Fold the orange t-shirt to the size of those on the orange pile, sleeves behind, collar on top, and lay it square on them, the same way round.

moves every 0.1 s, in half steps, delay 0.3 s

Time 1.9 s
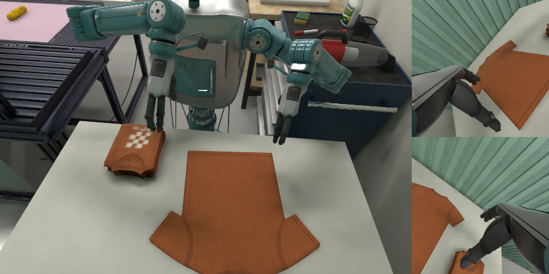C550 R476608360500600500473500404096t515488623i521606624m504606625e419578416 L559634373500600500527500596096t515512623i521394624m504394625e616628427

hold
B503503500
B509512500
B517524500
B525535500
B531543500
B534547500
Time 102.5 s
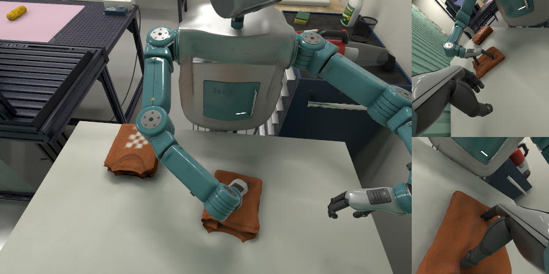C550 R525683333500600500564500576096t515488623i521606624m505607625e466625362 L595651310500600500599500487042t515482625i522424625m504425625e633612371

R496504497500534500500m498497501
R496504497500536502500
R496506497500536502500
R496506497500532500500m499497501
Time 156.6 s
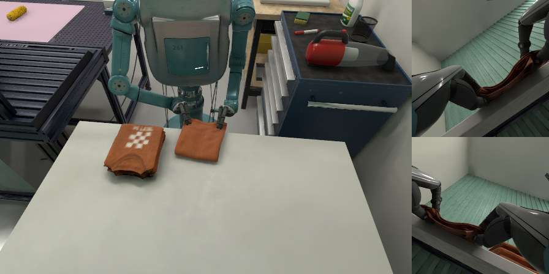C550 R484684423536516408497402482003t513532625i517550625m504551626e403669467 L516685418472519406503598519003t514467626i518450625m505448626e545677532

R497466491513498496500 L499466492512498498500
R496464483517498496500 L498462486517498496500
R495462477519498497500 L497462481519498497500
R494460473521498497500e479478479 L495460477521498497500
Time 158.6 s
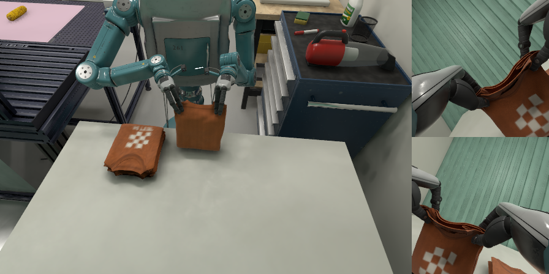C550 R479643401546563438494432427003t513532626i517549625m504551626e387645449 L512643399484573434506568573003t513468626i518451625m505449625e552676493

R491454478516496498500 L492454485514496500500e506448418
R491452480514496500500 L490452488512496500500e505444424
R490454484512496500500 L489452490512496500500e502440430
R488456488510496499500 L489456492512496500500e503440438
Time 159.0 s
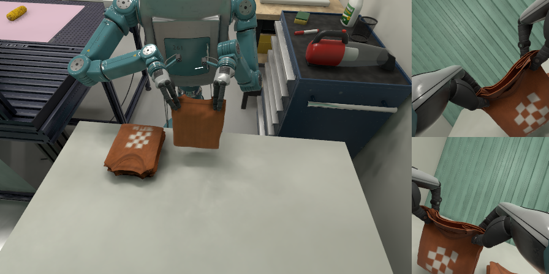C550 R478634396549569447495442419003t513532626i517549625m504550625e385636444 L510634395487581443505558581003t513468626i518451625m505449625e554667473

R487460490510496499500 L487460494510496499500e502442448
R487466492508496499500 L489466494508496499500e500450458
R491470493508498499500 L490470497508498499500e497458465
R493476495506498501500 L492476499e498466473
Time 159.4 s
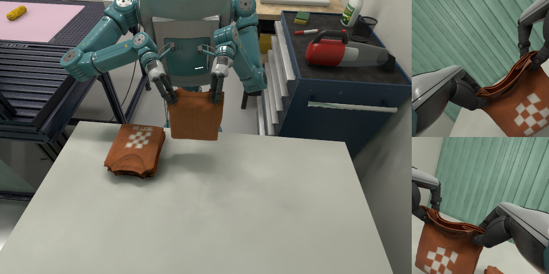C550 R476625393550574455498449414003t513532626i517549625m504550625e383628441 L508625393488585449502551586003t513468626i518451625m505449625e555655459

R494480497504498501500 L494480499504498501500e501470480
R494486499 L496486499504498501500e504476486
R496490499502500500500 L496490499e506480489
R498496500502500500500 Le507490495
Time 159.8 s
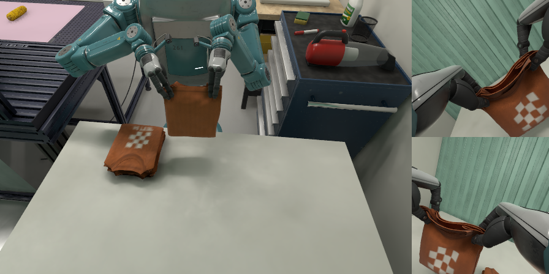C550 R474619392551576460499453412003t513531626i517549625m504550625e381622440 L506619393490588453501547588003t513468626i518451625m505449625e555646451

L500498500
hold
hold
hold
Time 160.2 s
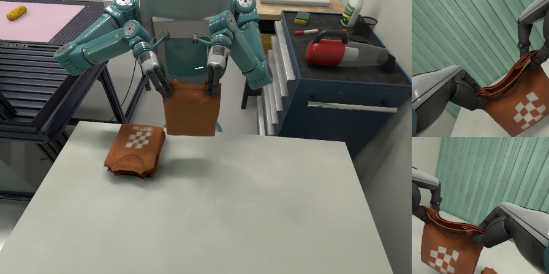C550 R473617392551576461500455411003t513531626i517549625m504550625e381620440 L505618393490589455500546589003t513468626i518451625m505449625e556642449

hold
hold
hold
hold
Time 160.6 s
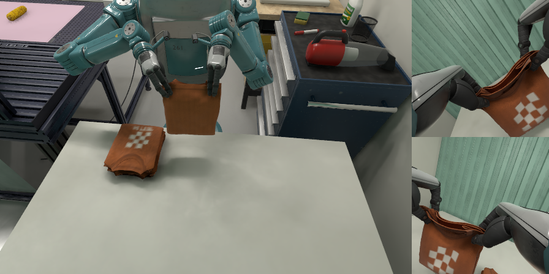C550 R473617392551576461500455411003t513531626i517549625m504550625e381620440 L505618393490589455500546589003t513468626i518451625m505449625e556642449

hold
hold
hold
hold
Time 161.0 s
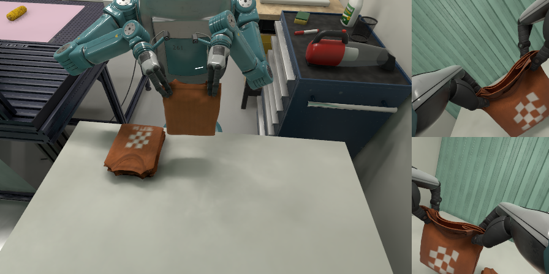C550 R473617392551576461500455411003t513531626i517549625m504550625e381620440 L505618393490589455500546589003t513468626i518451625m505449625e556642449

hold
hold
B501500498
B508495488
B520486472
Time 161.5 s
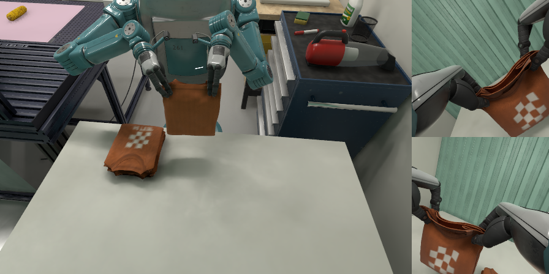C550 R473617392551576461500455411003t513531626i517549625m504550625e381620440 L505618393490589455500546589003t513468626i518451625m505449625e556642449

B532477455
B539471444
B541469440
B538471444
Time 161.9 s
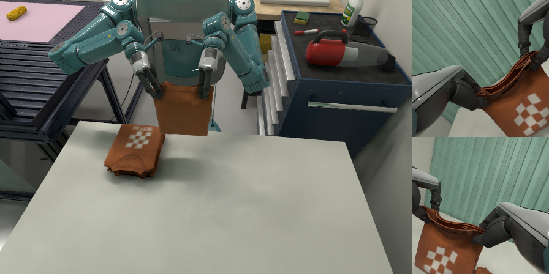C550 R463617387549576458495454411003t513531626i517549625m504550625e375620440 L495617386487588455505546589003t513468626i518451625m505449625e550642442

B530477455
B519486472
hold
hold
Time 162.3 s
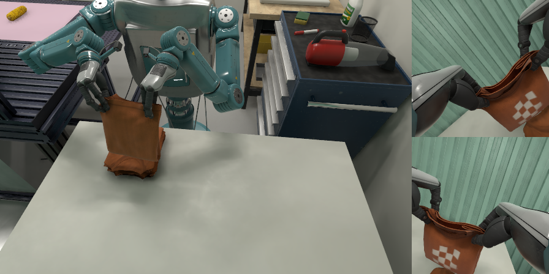C550 R425618374541576450479455413003t512532626i517549625m504550625e349620442 L457618367480589458521545587003t513468626i518451625m505449625e522642413

hold
hold
hold
hold
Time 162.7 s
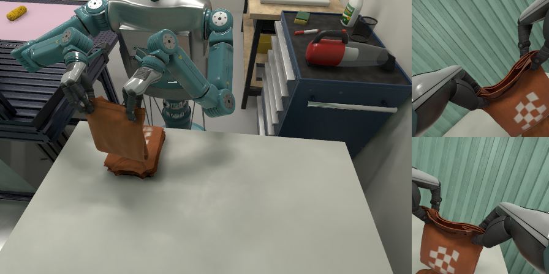C550 R420617373540576449477455414003t512532626i517549625m504550625e342620443 L451617365478588459523546586003t513468626i518451625m505449625e513642406

hold
hold
R500500502 L500500502
R501500504502500500500 L501500506502500500500e507490495
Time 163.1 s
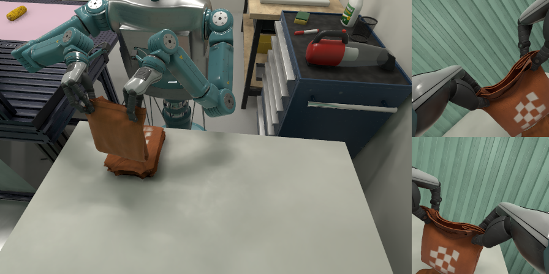C550 R419617373540576449477455414003t512532626i517549625m504550625e342620443 L451618365478589459523546586003t513468626i518451625m505449625e514642406

R501500508504498499500 L501500510504498499500e509484491
R501500510506498499500 L502498512506498499500e508482489
R500500514506498499500 L502498516506498499500e503482490
R501500518508498499500 L503500521509498497500e501482490
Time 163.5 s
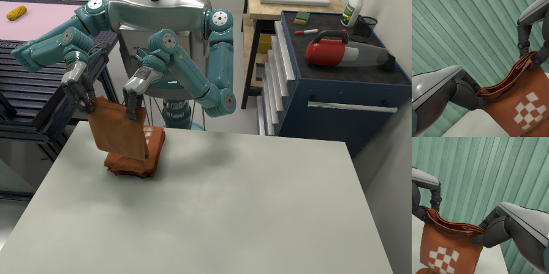C550 R419618373539577449477455414003t512532626i517549625m504550625e342620443 L450618366478589459523545586003t513468626i518451625m505449625e514641406

R501500522510496498500 L502500525510496498500e501478490
R502500525510496498500 L502502529512496498500e500476488
R502502527512494498500 L501502535512496498500e521448479
R502504531515494496500 L503502537515496496500e545418470
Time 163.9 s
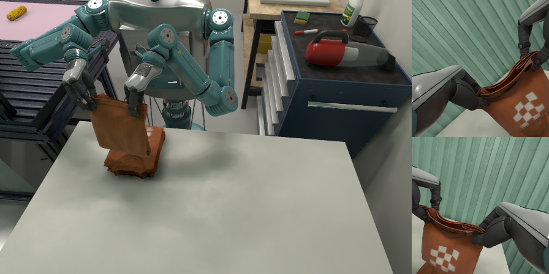C550 R420618377541579455478460411003t512531626i517549625m504550625e342619444 L451618370480591464522540589003t513468626i518451625m505449625e515638404

R501502533517494496500 L506502539517494496500e549402473
R503504535517494496500 L506504541519494497500e535410481
R503506535517494496500 L504504539519494497500e526424488
R503506535519494497500 L504504539519494497500e513432494
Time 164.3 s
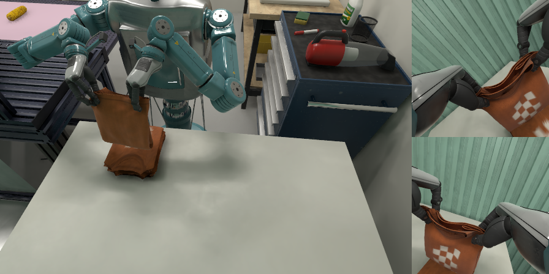C550 R420618383545582464481469407003t512531626i517548625m504550625e340618445 L452618377483594472520531593003t513468626i518451625m505449625e520627400

R503506535519494497500 L506506541519496497500e509446497
R503508535519496497500 L506508541519496497500e504456499
R503510535516496498500 L504508539519496497500e502466498
R503510535516496498500t505528490 L502508539518496499500e498472500
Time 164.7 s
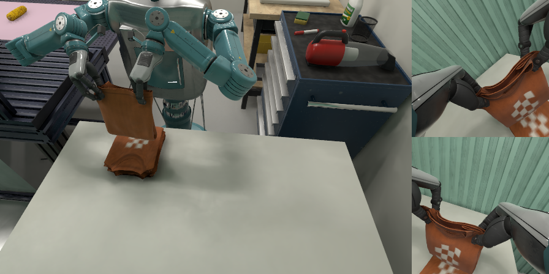C550 R421620391548584476484482403003t512531626i517548625m504550625e338616446 L453620386487598483516519597003t513468626i518452625m505449625e525610397

R503512533516496498500 L502510539516496498500e498478500
R504512531516496498500 L503512535516498498500e500476502
R504512529516496498500 L503512533516498498500e504476503
R502512527514496498500 L504510529514498498500e504474503
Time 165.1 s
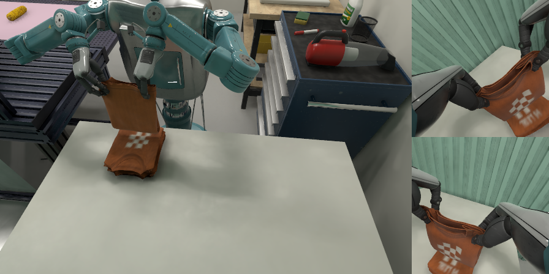C550 R422621398550585486486492401003t512531626i517548625m504550625e337615447 L454621394488599494513507599003t513468626i518452625m505449625e526603396

R503510523512498500500 L502510525510498498500e502478502
R503510519510498499500 L503510519509498497500e502484502
R502506514508498499500 L502506514508498499500e502486502
R501506510506498499500 L502506512508498499500e504486503
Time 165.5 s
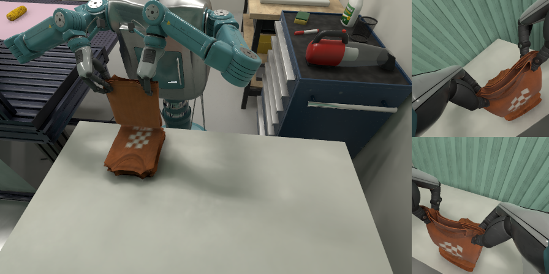C550 R422624404551586497489503401003t512531626i517548625m504550625e337615448 L455624401490599505511497599003t513469626i518452625m505449625e526598397

R501504508 L501504510e502486502
R501504506502498498500 L501502506e504486503
R499502504502500500500 L501502504502500500500e504490503
R500500500502500500500
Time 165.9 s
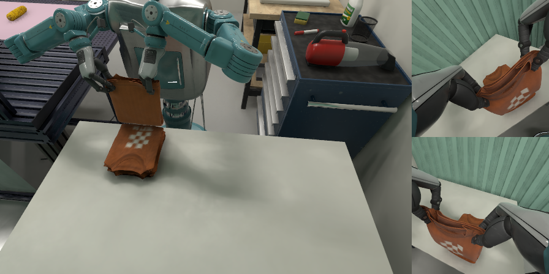C550 R423626408552585503490509401003t512531626i517548625m504550625e336615449 L455626405491599511510490599003t513469626i518452625m505449625e527595397

L500500500
hold
hold
hold
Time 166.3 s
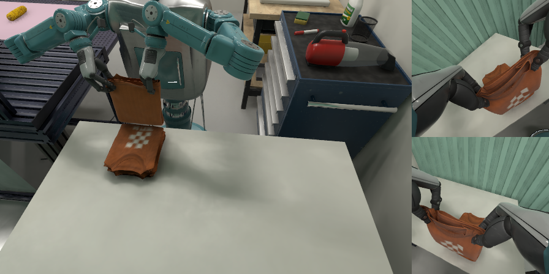C550 R423626409552585504491511401003t512531626i517548625m504550625e336615449 L455626406491599511509489599003t513469626i518452625m505449625e528593398

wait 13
R500502500 L500502500
R500504500 L500504500e506488503
R500508500502500500500 L500508500502500500500e505486505
R500510500 L500508498e507486505
R500512498502500498500 L500512498504500501500e510492503
R501514496504500499500 L501514496e508496503
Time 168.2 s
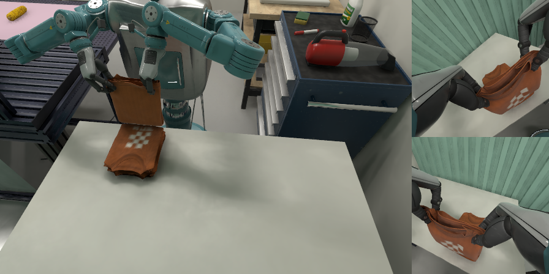C550 R423627409552585504491511401003t512531626i517548625m504550625e336616449 L455627406491599511510489599003t513469626i518452625m505449625e528592398

R499516496 L499516496504500501500e508494503
R499516494504500501500 L499516494506500499500e510496501
R499518490508500499500 L499516490508500499500
R500518486510500499500 L498518484508500499500
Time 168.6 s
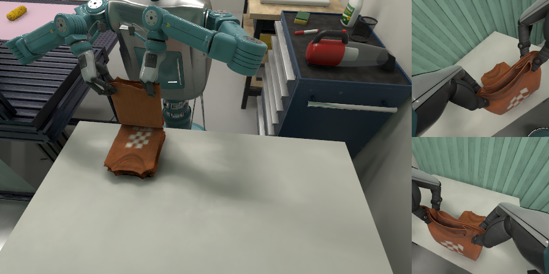C550 R423629408553585506491513401003t512531626i517548625m504550625e336617450 L455629406491599514510487599003t513469626i518452625m505449625e530590398

R499520480510500499500 L499520478508500499500
R498518473510500499500 L498518473510500499500
R496518469510502499500 L496518469510500499500
R497518467510502499500 L497518467510500499500
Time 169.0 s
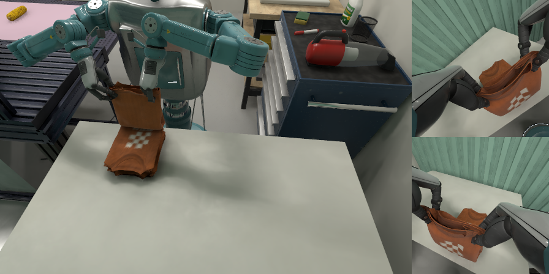C550 R423633406553584511491518402003t512531626i517548625m504550625e337619449 L455633403491598519509482598003t513469626i518452625m505449625e531591399

R497518467510500499500 L497518467510500499500
R496518469510500498500 L498520469510498499500
R496520471510500498500 L498522471510498499500
R498522473510500499500 L496520473510500499500
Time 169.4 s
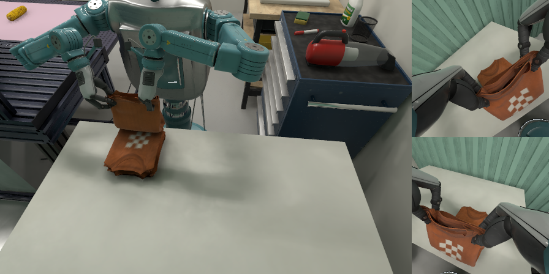C550 R422637400553583517491526404003t512531626i517548625m504550625e339621447 L454637397492596526509474596003t513469626i518452625m505449625e532595398

R498522473508500499500 L498520473510500499500
R498522475508500499500 L498522473510500499500
R498522475510500499500 L498522473510500499500
R498522475510500499500 L498522475508500499500
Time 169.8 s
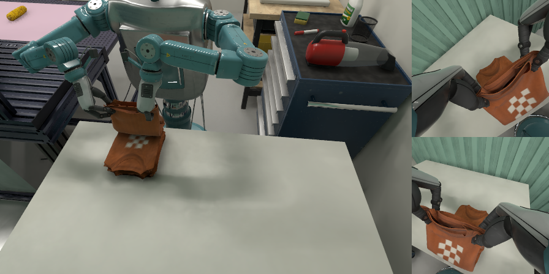C550 R422641394554581524491533406003t512531626i517548625m504550625e341622445 L454641391493594534509467594003t513469626i518452625m505449625e532598398

R498522473510502499500 L498522475508500499500
R498524475508502499500 L498524475508500499500
R496524475508500499500 L498524473508500499500
R498524475508500499500 L498522473508500499500
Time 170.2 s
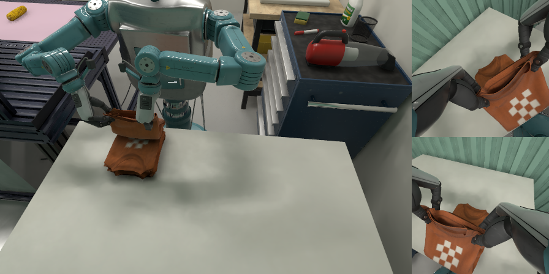C550 R421646389555578529492540409003t512531626i517548625m504550625e344624443 L453645386493591540508460591003t513469626i518452625m505449625e531601398

R498522475508500499500 L498522475508500499500
R498524475508500499500 L497524477508500499500
R498524475506500499500 L498524475508500499500
R497524477506500501500 L498524475506500501500
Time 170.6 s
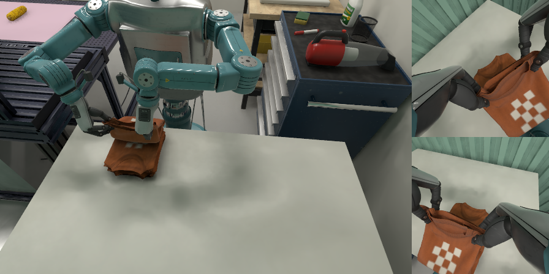C550 R421651384555576534492546412003t512531626i517548625m504550625e347625440 L453650381494588546508454588003t513469626i518452625m505449624e529604397

R497524477508500501500 L498524475506500501500
R498524475508502499500 L498524475506500499500
R498524475506502499500 L498524475508500499500
R497522477506500499500 L497524477506500499500
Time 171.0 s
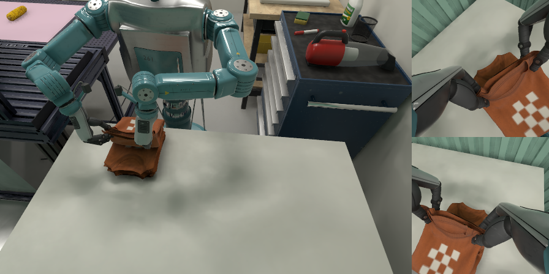C550 R420655379555574538492550414003t512531626i517548625m504550625e350627438 L452655377494586551508450586003t513469626i518452625m505449624e527607397

R499520478506500499500 L499522480506500499500
R499520480506500501500 L499520480
R499518482504500501500 L499518482504500501500
R498516486504500501500 L498516484504500501500
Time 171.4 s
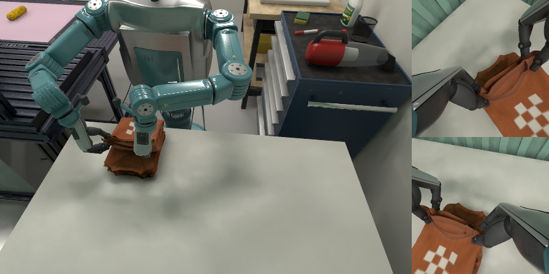C550 R420660374556571542492555417003t512531626i517548625m504550625e354628435 L452660371495583556508445583003t513469626i518452625m505449624e523610396

R498514488 L498512488504500501500
R500510488502500500500 L500510488502500498500
R499508490502500500500 L499508490502500498500
R499506492 L499508492
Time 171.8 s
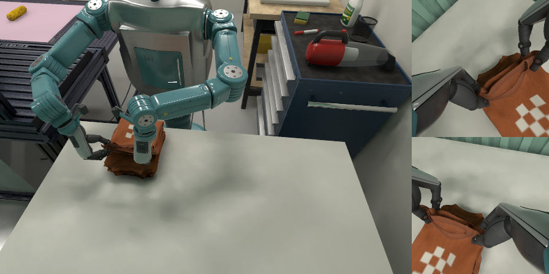C550 R419664371556570545492558419003t512531626i517548625m504550625e358628432 L451664368495581559508442581003t513469626i518452625m505449624e520612396

R499506494502500498500 L499506494
R501504496 L501504496
L500502498502500500500
hold
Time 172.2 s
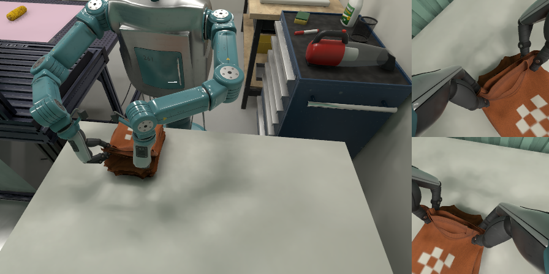C550 R419666369556569546492559420003t512531626i517548625m504550625e360628431 L451665366495580560508440580003t513469626i518452625m505449624e518613396

hold
hold
hold
hold
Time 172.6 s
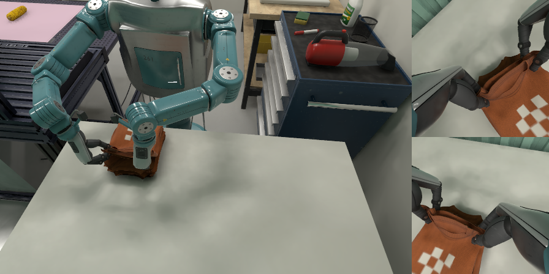C550 R419666368556569546493560420003t512531626i517548625m504550625e361628431 L451666366495579561508440579003t513469626i518452625m505449624e517613396

R498502498502500500500 L500502498
R499504496 L501502496
R501504494502500500500 L501504494502500500500
R501506494502500500500 L501506494
R499506492504500501500 L499508492502500498500
R499508490 L499508492502500498500
R499508490502500500500 L499508492
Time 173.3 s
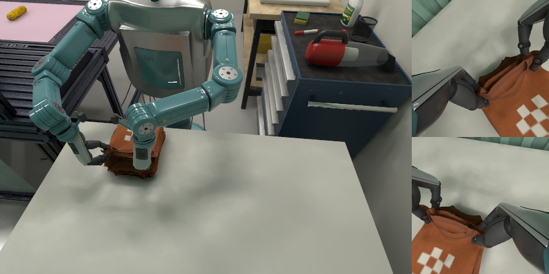C550 R419667368556568547493561421003t512531626i517548625m504550625e362628430 L451666365495579561508440579003t513469626i518452625m505449624e516613396

R499508492502500500500 L501508492502498500500
R499506494t505526491i502488495m501495497 L501506492502500500500
R499506494502502500500t505528490i502487494m501494497 L501504494502500500500
hold
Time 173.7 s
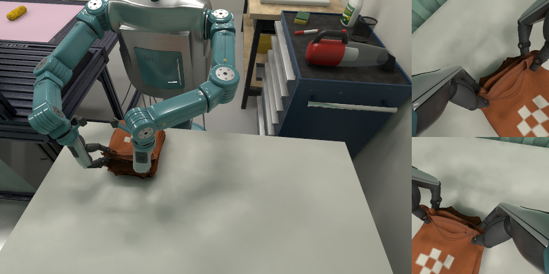C550 R419668366556567548493562422003t512531626i517548625m504549625e365628429 L451667363496578562507438578003t513469626i518452625m505449625e514614396

hold
hold
hold
R502502500500498500500
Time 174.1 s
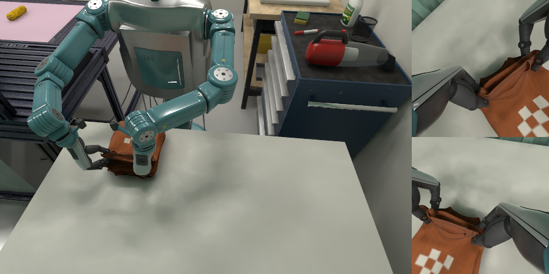C550 R419669365556567549492563423003t513530626i522546624m505550625e366627428 L451668362495577563507437577003t513469626i518452625m505449625e513614396

Rt504523493i498495498m500499498 L498498498t504478493i502508497m500501499
R502500500t503507497i500511502m499511500 Lt503494497i502493501m499490501
R502498500t502493498i500523501m499518501 L498496500t502508499i502479501m499482501
R500498498t502489499i500523501m499522502 L500496498t502511499i501478501m500485500
R498500498t501487499i499521498m500520501 L501496496t501513500i501480499m500487500
R497500495t500494500i500510499m500519501 L499496494t500506500i500490499
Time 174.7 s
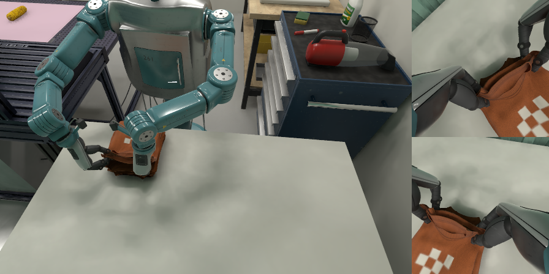C550 R419668365556567549493563423004t513531626i521549625m505552624e366627428 L451668362495577563507437577005t514469626i520451625m505446625e513614396

R497502493i500502499m500518501 L497496493i500497499
R498502490m499516502 L499496492m500499500
R500502488t500501500m499514502 L500496488
R500502488m499512502 L498496486
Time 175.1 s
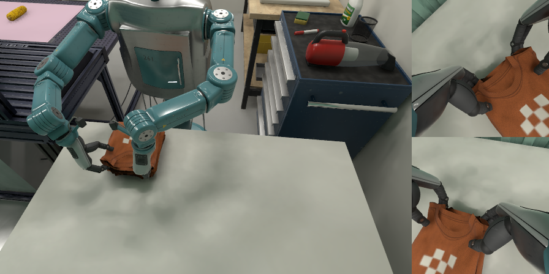C550 R419667365556567549493563423035t515520624i521574625m505566623e366626428 L451667362495577563507437578037t515479625i521427626m504428625e512613396

R498500488 L498496486
R496500485m499509502 L498498486
R498502486m499507502 L498498486
R498504486m499506503 L498500486
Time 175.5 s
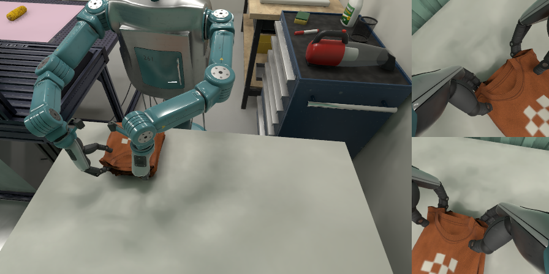C550 R419666362556567549493563423038t515521624i521573625m504574624e368625426 L451666360495577563507437577037t515480625i521427625m504428625e510613396

R498504486 L498500486
R500504486m500504502 L498500486
R500504488m500503502 L498500488
R499500490m501499501 L500502488
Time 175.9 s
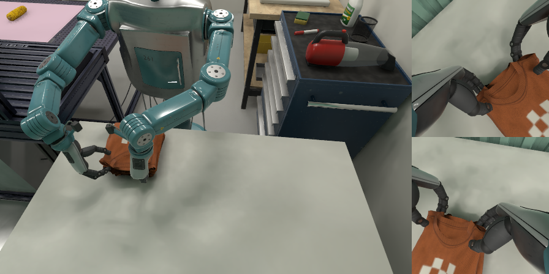C550 R419666360556567549493563423039t515521624i521573625m504577625e371623424 L451665357495577563507437577037t515480625i521427625m504428625e507612397

R499498490m501494499 L499502490
R499500492m500493498 L499500494
R499500494 L499500494
hold
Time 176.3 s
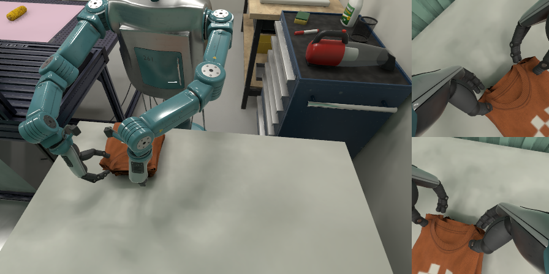C550 R418666357556567549493563423040t515521624i521573625m504580627e375622423 L450666354495577563507437577037t515480625i521427625m504428625e503611397

R500500498
hold
hold
hold
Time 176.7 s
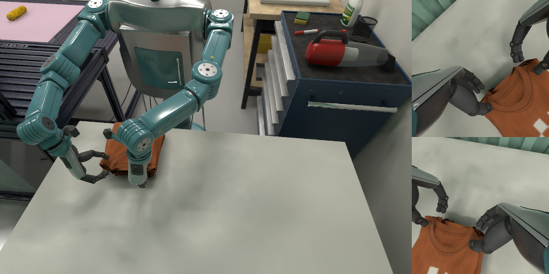C550 R418666356556567549493563423037t515521624i521573625m504573625e377621422 L450666353495577563507437577037t515480625i521427625m504428625e501611397

R498498500
R496494499 L500498500
R494492501 L500496500
R492490501 L500494500498502500500
R488486500 L500494500
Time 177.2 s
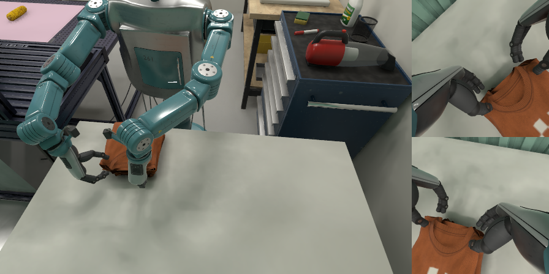C550 R418666356556567549493563423037t515521624i521573625m504573625e377621422 L450666353495577563507437577037t515480625i521427625m504428625e501611397

R486482500 L502492500
R482482501 L502490500498500500500
R479484503 L500488500
R473490506 L500486500498500500500
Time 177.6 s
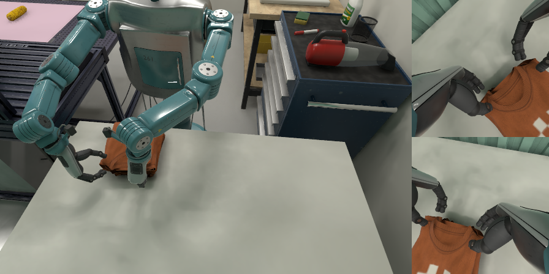C550 R416664356556567549493563423037t515521624i521573625m504573625e376620422 L450665353496578563508438578037t515480625i521427625m504428625e502610397

R468494511 L500486502498500500500
R463498517e459502516 L502484502496500499500
R460498522e455504520 L502484500
R460498524e456508524 L502484500498502502500
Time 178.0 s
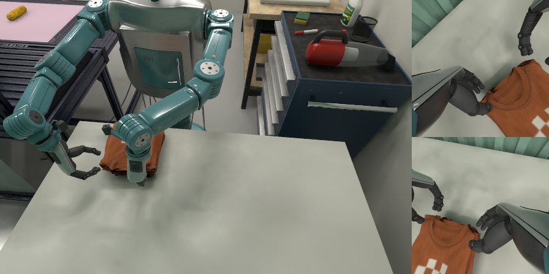C550 R412661356556567549493563423037t515521624i521573625m504573625e373619423 L450662353496579562508439579037t515480625i521427625m504428625e503609397

R464498527e458510524 L500484502498502502500
R470500528 L500484502496500501500
R476500527 L500484500496500499500
R482502528 L500484500496500499500
